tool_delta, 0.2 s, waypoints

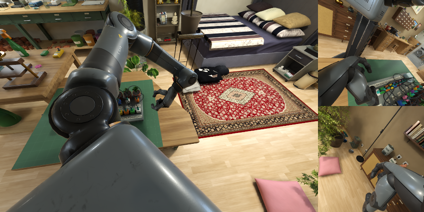R 480 327 -54, -1 100 -1, 58 0 -82, 28, tips 17 16 108, 27 77 109, 6 44 75, -13 40 67. L -35 455 358, -87 46 19, 5 -30 95, 23, tips 17 -19 107, 26 -74 109, 6 -44 75, -13 -40 66. Base. Head 43 54. Camera 625, 0 81 58, 100 0 0

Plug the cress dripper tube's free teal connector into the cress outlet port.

R500500500500500500501t500500500i500500500m500500500r500500500 L501501497500500500501t500501500i500500500m500500500r500500499 B500500500
